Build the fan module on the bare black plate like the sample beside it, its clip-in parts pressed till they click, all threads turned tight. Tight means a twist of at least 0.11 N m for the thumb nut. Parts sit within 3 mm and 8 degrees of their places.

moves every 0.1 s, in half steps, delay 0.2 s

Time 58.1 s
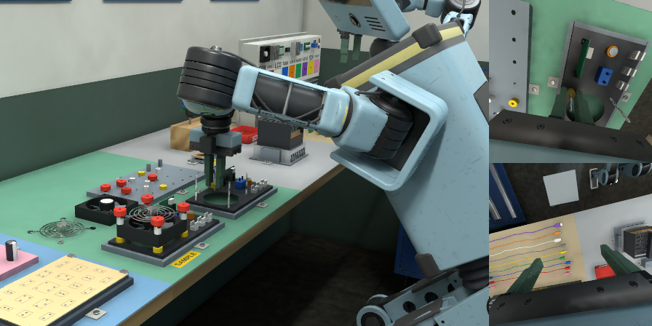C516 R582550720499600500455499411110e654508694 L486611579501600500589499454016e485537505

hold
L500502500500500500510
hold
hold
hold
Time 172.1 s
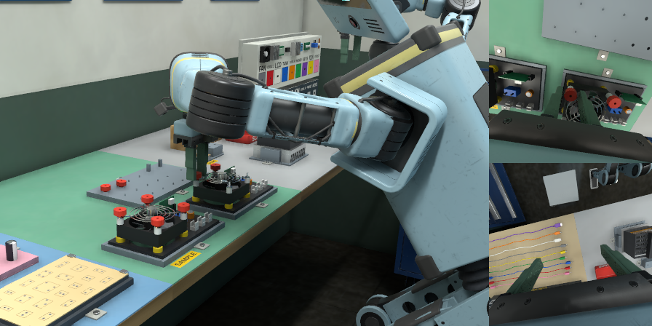C516 R582550720499600500455499411110e654509694 L477599561500600501529499596030e491542485

L500500500500380500500e502488500
L500500500500380500500
L500500500500396500486
L500500500500478500500
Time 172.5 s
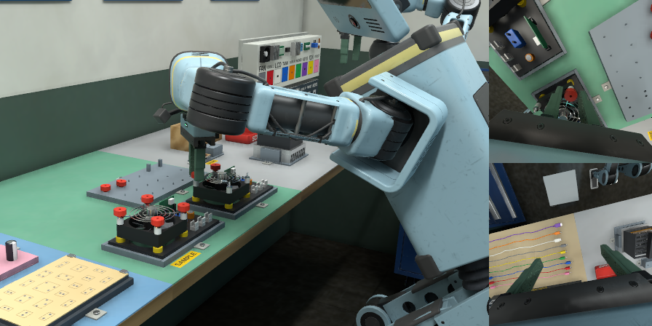C516 R582550720499600500455499411110e654508694 L477599561500600500445500584030e492540485

L500500500500566500500
L500500500500612500500e500500500
L500500500500622500500
L500500500500620500495
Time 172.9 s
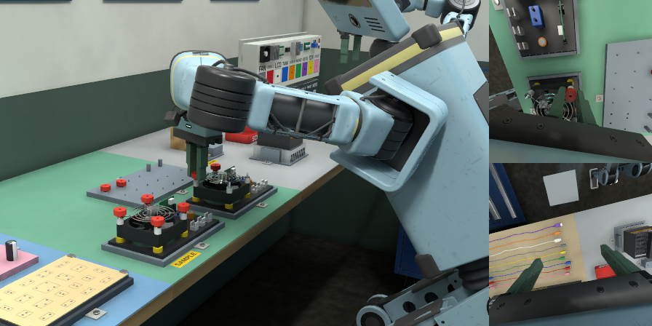C516 R582550720499600500455499411110e654508694 L477599561500600501448500585021e492541485

L500500500500616500500
L500500500500616500500e500502500
L500500500500616500500
L500500500500616500500
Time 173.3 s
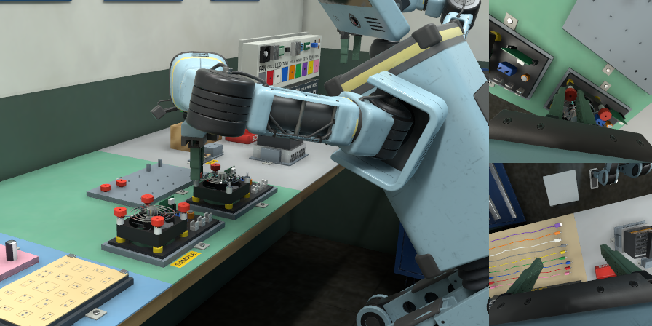C516 R582550720499600500455499411110e654509694 L477599561500600501532499595020e491542485

L500500500500616500500
L500500500500614500500e500500500
L500500500500614500500
L500500500500616500500
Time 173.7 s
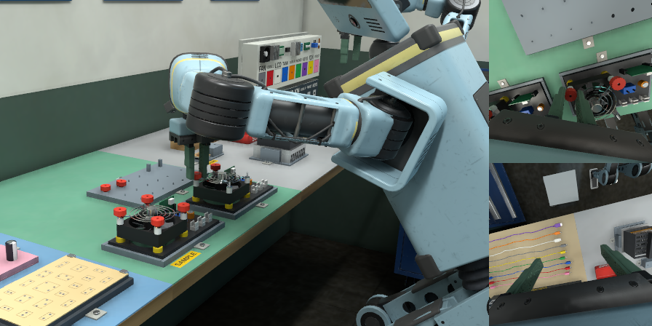C516 R582550720499600500455499411110e654509694 L477599561501600501593499538020e491544485

L500500500500616500500
L500500500500616500500e500500498
L500500500500616500500
L502500500500614500500
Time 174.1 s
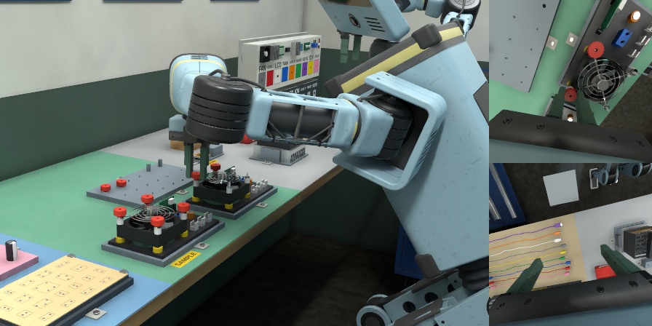C516 R582550720499600500455499411110e654508694 L477599561501600501589500455020e491545485

L502500500500614500500
L502500500500616500500e500500500
L502500500500616500500
L502500500500616500500
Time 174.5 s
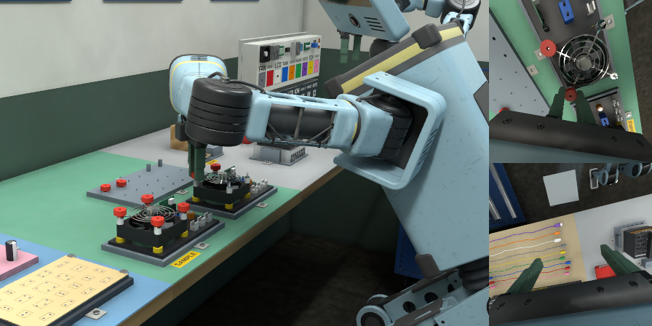C516 R582550720499600500455499411110e654508694 L477599561501600501526500403020e491546485

L500500500500616500500
L500500500500616500500e500502500
L500498500500616500500
L500498500500608500500
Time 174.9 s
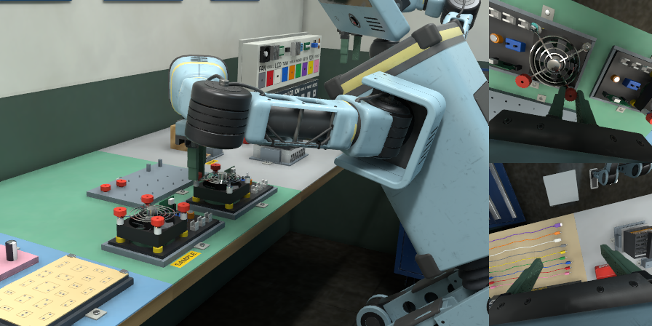C516 R582550720499600500455499411110e654508694 L477599561500600501444501417020e490547485

L500500500500568500500
L500500500500524500500
hold
hold
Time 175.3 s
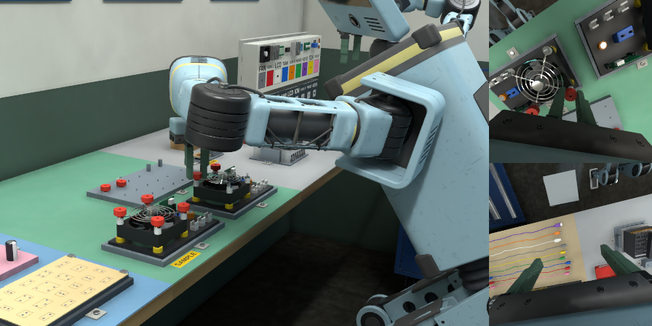C516 R582550720499600500455499411110e654509694 L477599561501600501406501465020e490548485

L500498500500452500510e502490500
L500498500500406500509
L500500500500386500500
L500500500500384500500
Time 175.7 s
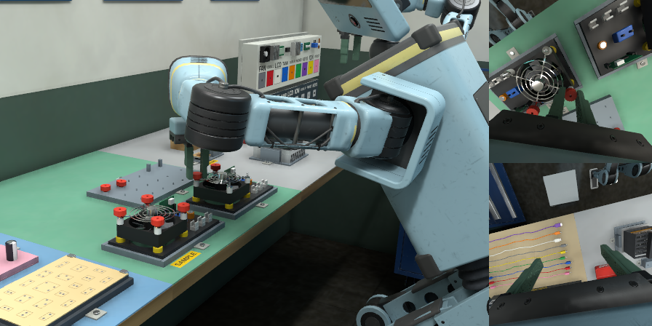C516 R582550720499600500455499411110e654509694 L477599561500600501417501445031e490547485

L500500500500384500500e500494500
L500500500500386500500
L500500500500386500500e502488500
L500504500500384500500
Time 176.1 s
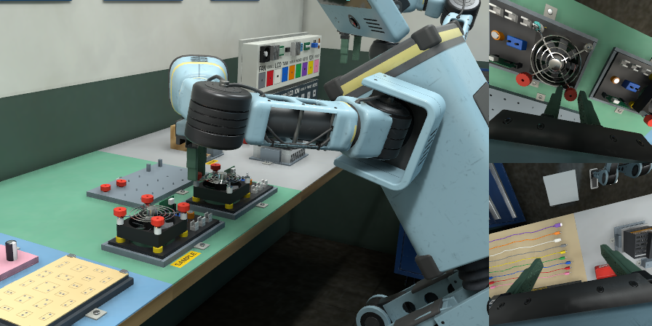C516 R582549720499600500455500411110e654507694 L477598561500600501486501401029e490546485

L500498500500384500500
L500498500502386500500
L500500500502384500500e502494499
L500500500500384500500
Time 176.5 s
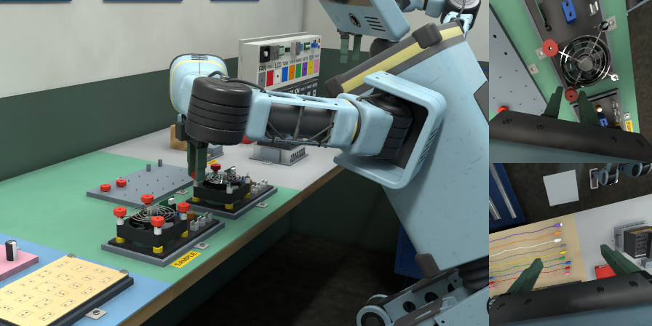C516 R582550720499600500455499411110e654508694 L477599561500600500565500424029e491546485

L500500500500384500500e502488500
L500500500500386500500
L500500500500386500500
L500500500500384500500
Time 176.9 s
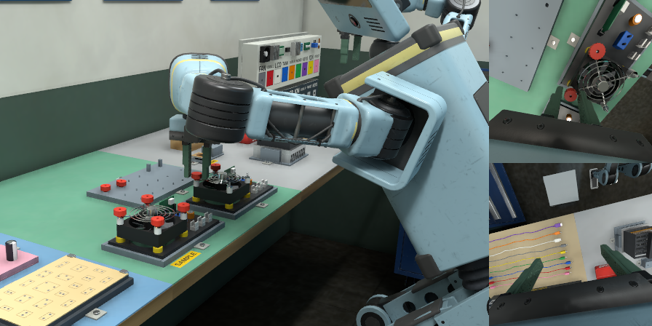C516 R582550720499600500455499411110e654508694 L477599561500600501600500500029e491544485

L500500500500384500500e502490499
L500500500500384500500
L500500500500384500500
L500500500500384500500
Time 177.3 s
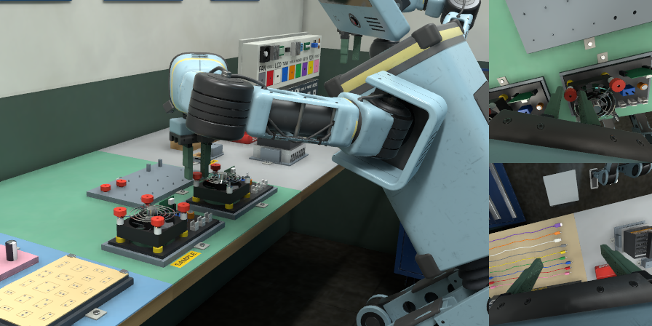C516 R582550720499600500455499411110e654509694 L477599561500600500566499575029e491543485

L500500500500384500500e502490500
L500500500500384500500
L500500500500380500500
L500500500500380500500e502490500
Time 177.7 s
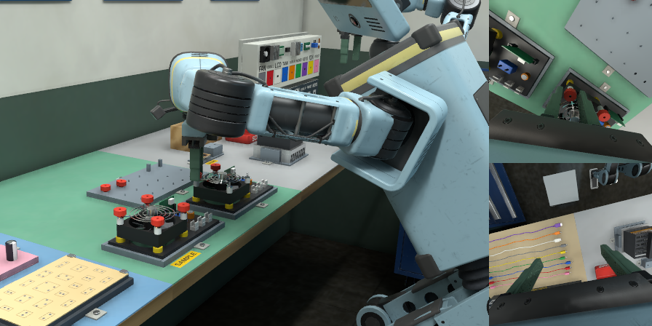C516 R582550720499600500455499411110e654509694 L477599561501600500486500599029e491541485

L500500500500396500486
L500500500500478500500
L500500500500568500500
L500500500500612500500e500502500
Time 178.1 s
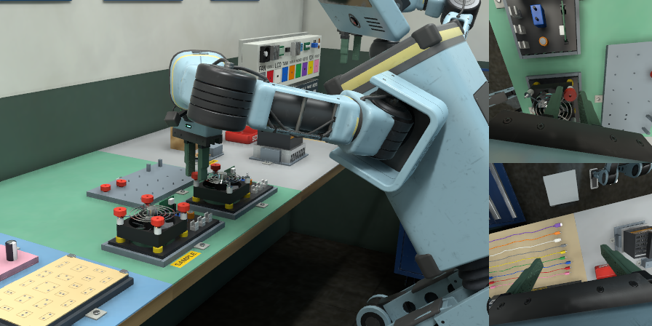C516 R582550720499600500455499411110e654508694 L477599561501600501422500562021e492540485

L500500500500620500500
L500500500500618500500
L500500500500618500500
L500500500500616500500e498506500
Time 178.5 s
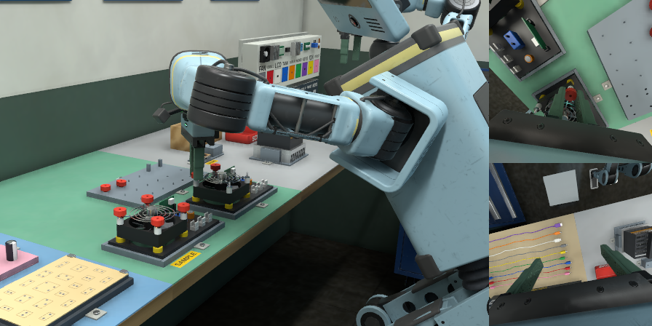C516 R582550720499600500455499411110e654509694 L477599561501600501489500599020e491542485

L500500500500616500500
L500500500500616500500e500500502
L500500500500614500500
L500500500500616500500
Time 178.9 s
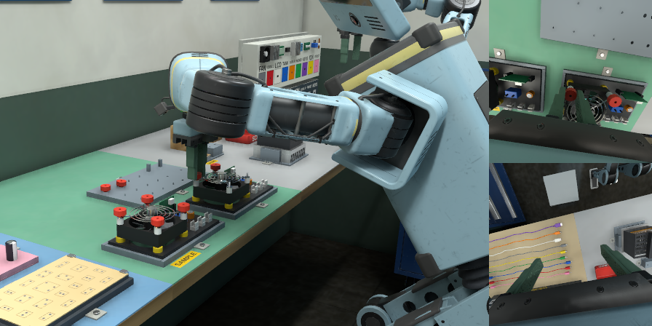C516 R582550720499600500455500411110e654508694 L477599561501600500568499573020e491543485

L500500500500616500500e498508500
L500500500500616500500
L500500500500616500500e500502498
L502500500500616500500
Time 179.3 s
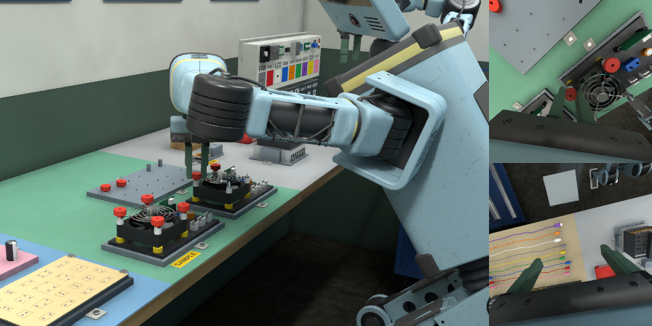C516 R582549720499600500455500411110e654508694 L477599561500600500600500497020e491545485

L502500500500614500500
L502500500500614500500e500500500
L502500500500616500500
L502500500500616500500
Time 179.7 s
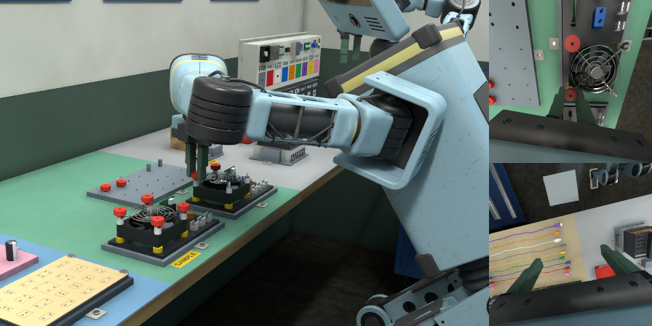C516 R582550720499600500455499411110e654508694 L477599561500600501563500423020e491545485

L500500500500616500500
L500500500500616500500e500504502
L500500500498616500500
L500500500498616500500
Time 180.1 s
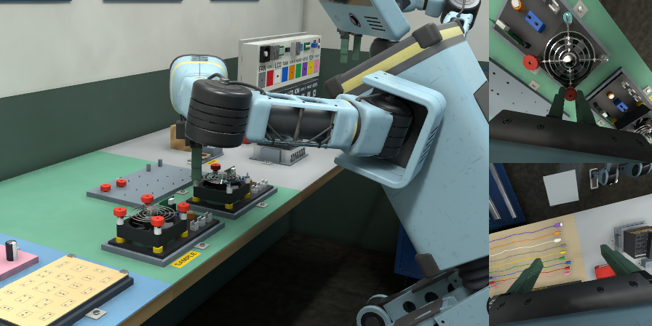C516 R582550720499600500455499411110e654508694 L477599561500600501483501401020e491547485

L500500500500616500500e500500500
L500500500500608500500
L500500500500568500500
hold
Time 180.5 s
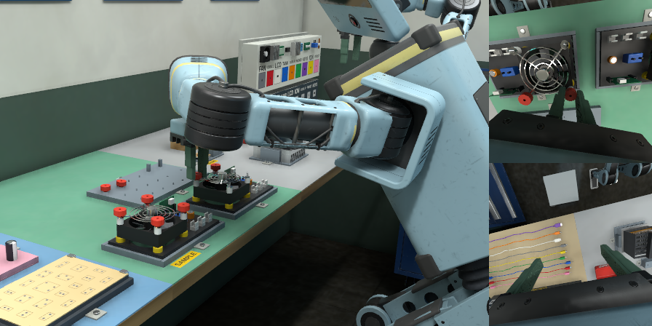C516 R582550720499600500455499411110e654508694 L477599561500600501415501448020e490547485

L500500500500504500500
hold
hold
L500500500500450500510
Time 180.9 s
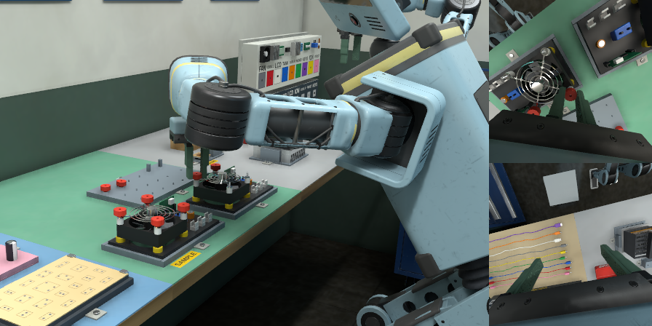C516 R582550720499600500455499411110e654508694 L477599561500600501406501466020e490548485

L500500500500400500500
L500500500500382500500e502490499
L500500500500380500500
L500498500500380500500
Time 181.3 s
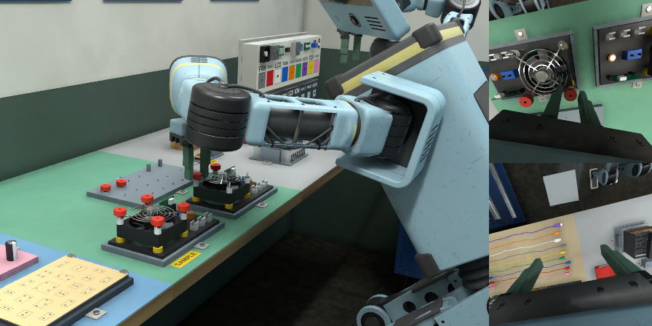C516 R582550720499600500455499411110e654508694 L477599561500600501440501420030e490547485

L500500500500380500500e500496500
L500502500500380500500
L500500500500378500500e502490500
L500500500500378500500
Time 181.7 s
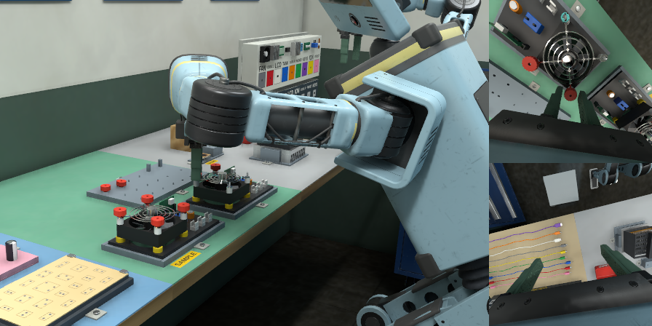C516 R582549720499600500455500411110e654508694 L477599561500600500524500403030e490546485

L500498500502380500500
L500498500502380500500e502492499
L500502500500380500500
L500500500500380500500
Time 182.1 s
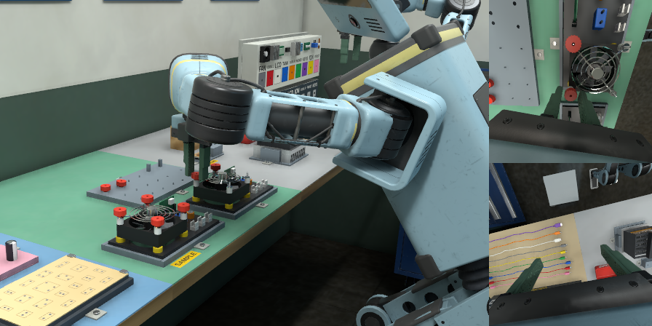C516 R582550720499600500455499411110e654509694 L477599561500600501591500458030e491545485

L500502500500378500500e502492500
L500500500500378500500
L500498500500380500500
L500498500500380500500
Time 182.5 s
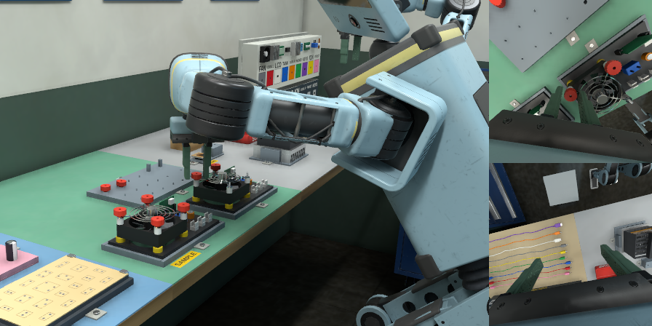C516 R582550720499600500455499411110e654509694 L477599561500600500590499544030e491543485

L500500500500380500500e500494500
L500500500500380500500
L500500500500380500500e501490502
L500504498500378500500
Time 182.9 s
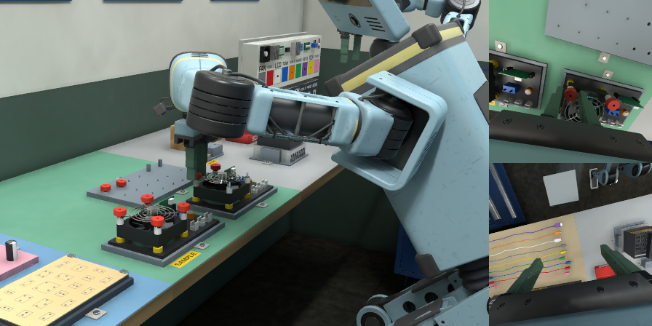C516 R582549720499600500455500411110e654508694 L477598561500600501522499597030e491542485

L500498500500380502500e502492500
L500498500500380500500
L500500500500380500500e501488502
L500502500500378500500
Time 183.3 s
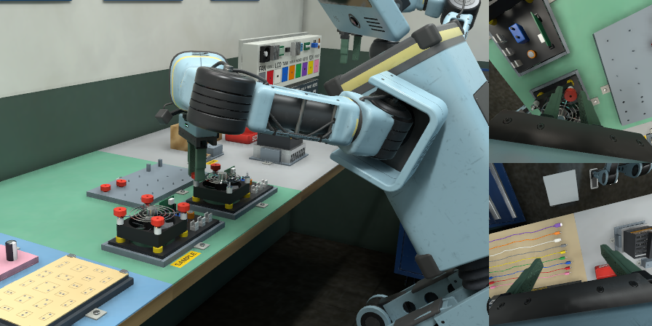C516 R582550720499600500455499411110e654509694 L477599561500600500438500579030e492541485

L500500502500396500485
L500500500500478500500
L500500500500568500500e500502498
L500500500500612500500
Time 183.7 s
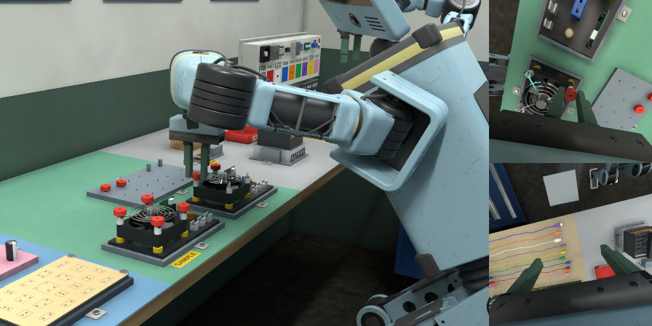C516 R582550720499600500455499411110e654508694 L477599561500600500405500530020e492540486

L500500500500622500500
L500500500500622500500e500502498
L500500500500622500500
L500500500500620500500
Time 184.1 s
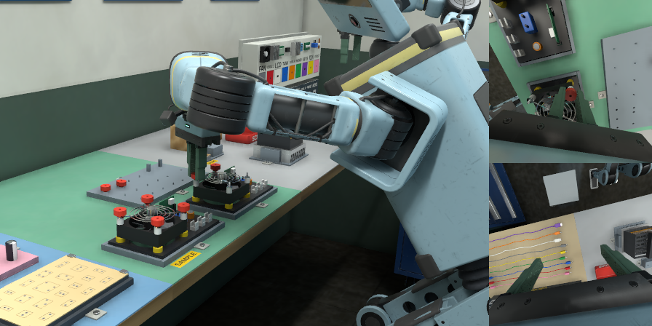C516 R582550720499600500455499411110e654509694 L477599561500600501461500592020e491541485

L500498500500620500500
L500498500500620500500e500500500
L500500500500622500500
L500500500500622500500
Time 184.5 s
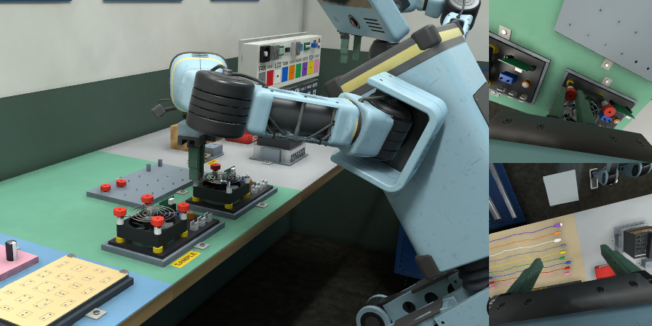C516 R582550720499600500455499411110e654509694 L477599561500600501546499589020e491543485

L500500500500622500500
L500498500500620500500e500500500
L500498500500616500500
L502498500500618500500
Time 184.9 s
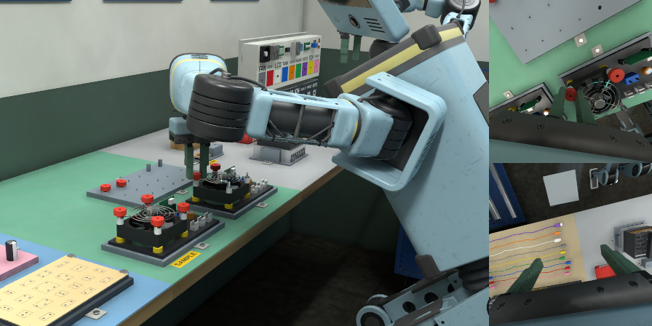C516 R582550720499600500455499411110e654509694 L477599561501600501598499519020e491544485

L502500500500620500500
L502500500500618500500e500500502
L502500500500616500500
L502500500500616500500
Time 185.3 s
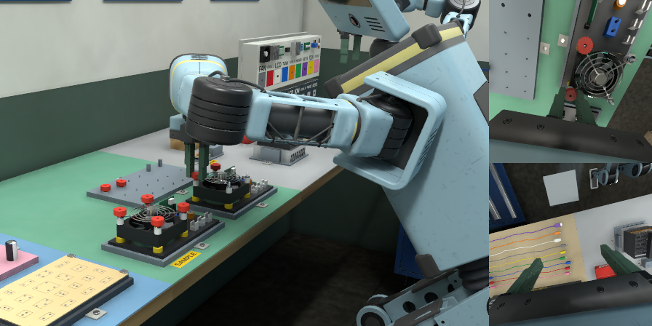C516 R582550720499600500455499411110e654508694 L477599561500600501578500438020e491545485

L502500500498616500500
L502500500500618500500e500502502
L502500500500620500500
L502500499500586500500
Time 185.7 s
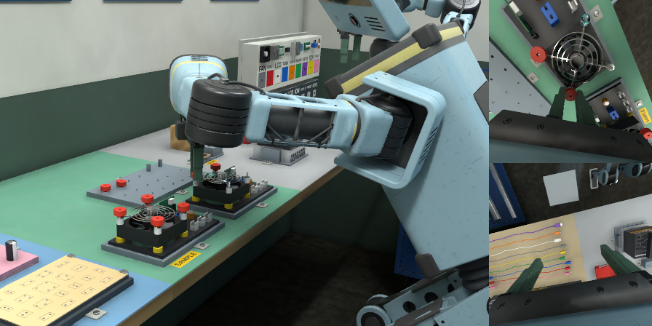C516 R582550720499600500455499411110e654508694 L477599561500600501504501400020e491546485

L502500499500540500500
hold
L500498500
hold
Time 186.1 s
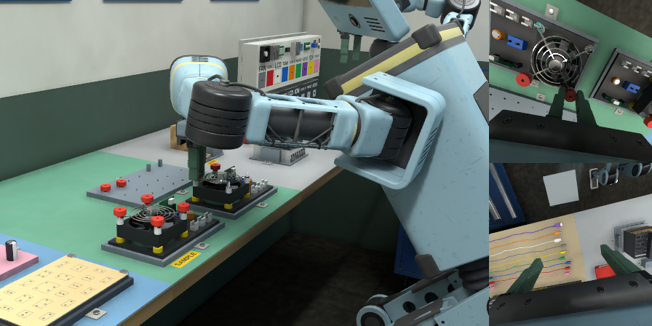C516 R582550720499600500455499411110e654509694 L477599561500600501466501406020e491547485

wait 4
L500496500498548500500
L500496500498592500500e500496502
L500498500500574500500
hold
L500500500500506500500
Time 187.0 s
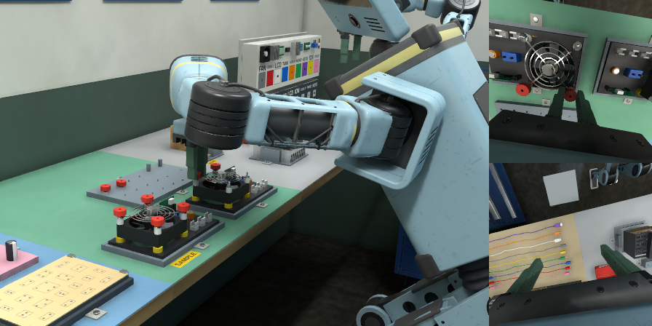C516 R582550720499600500455499411110e654509694 L477599561500600500433500426021e490547485

hold
hold
L500498500500546500500
L500498500500590500500
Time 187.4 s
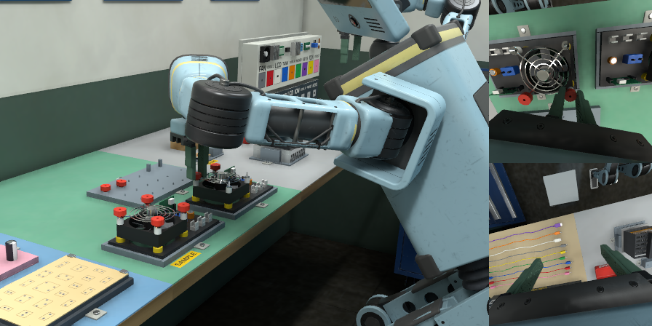C516 R582550720499600500455499411110e654509694 L477599561500600500428501430020e490547485

L500500500500570500500
L500500502500530500500
hold
hold
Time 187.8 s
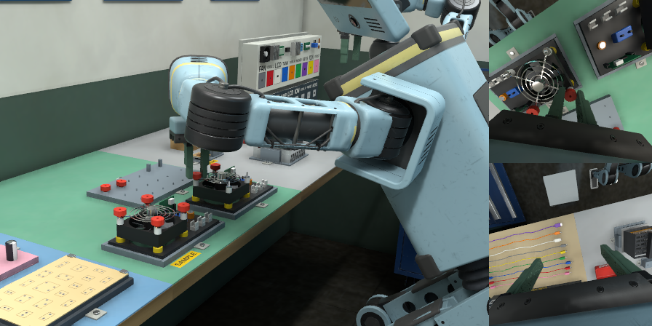C516 R582550720499600500455499411110e654509694 L477599560500600500406500466021e490548485

L502500500500500500510
hold
hold
hold
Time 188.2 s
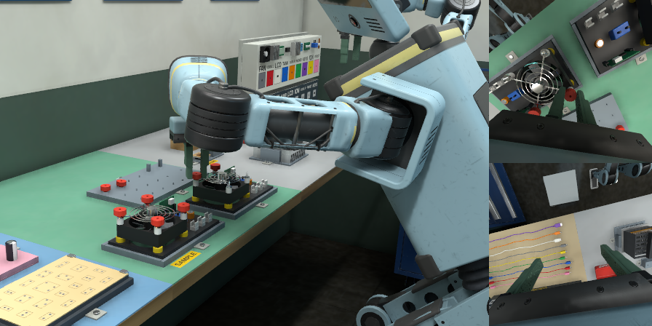C516 R582550720499600500455499411110e654509694 L477599561500600500405500468029e490548485

L498498500
L498486501
L495472503500496500500
L474470512500464500500e494482517
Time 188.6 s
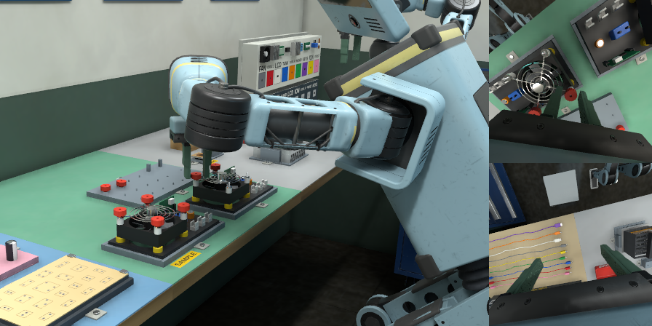C516 R582550720499600500455499411110e654509694 L477597561500600500405500468031e490548486

L448478524500426500500e488480532
L437490529500404500500e486482538
L437500527500396500500
L442502526502394500500
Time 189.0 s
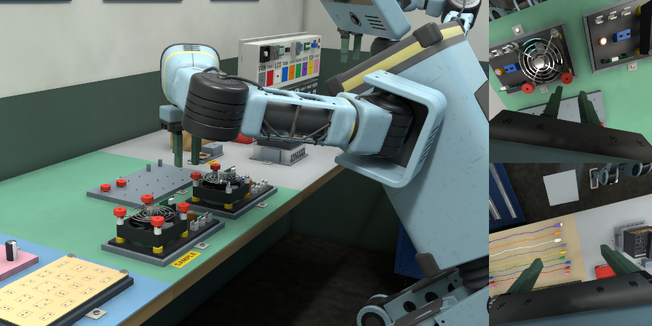C516 R582550720499600500455499411110e654509694 L468593565501600500429501429031e488544491

L444506525502394500500
L447508524500394502500e488494540
L448510524500394502500e490490539
L448510524500394502500
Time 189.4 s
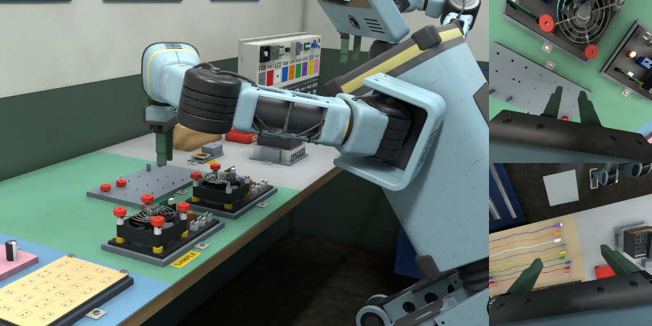C516 R582550720499600500455500411110e654509694 L455594570501600501500501400031e485544500

L447514524500394500500
L446516525500394500500
L446516525500396500500
L444522525500396502500
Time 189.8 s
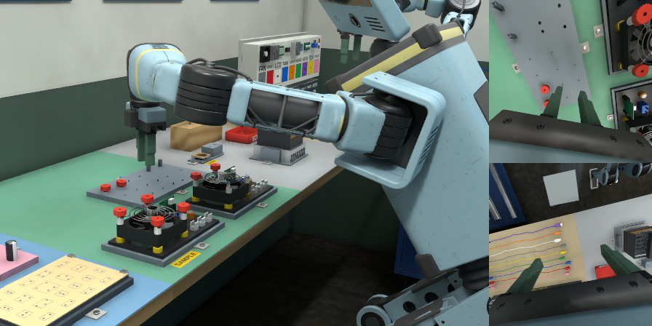C516 R582550720499600500455500411110e654508694 L444597576501600500571499430031e483544510

L444528525500398502500e491508558
L456530520501420502500e494508548
L472528513500448502500
L486524507500474500500
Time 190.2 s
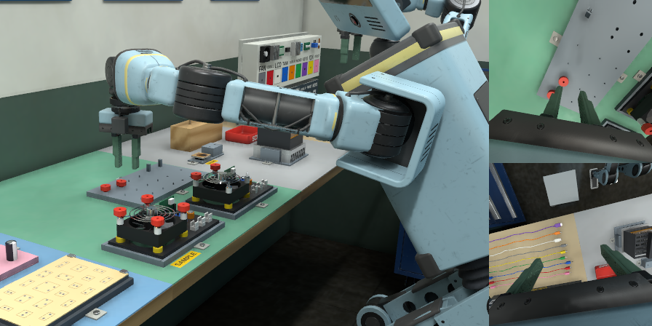C516 R582550720499600500455500411110e654508694 L433602581501600500600499493031e481546522

L495516503
L500510500
L500504500
hold
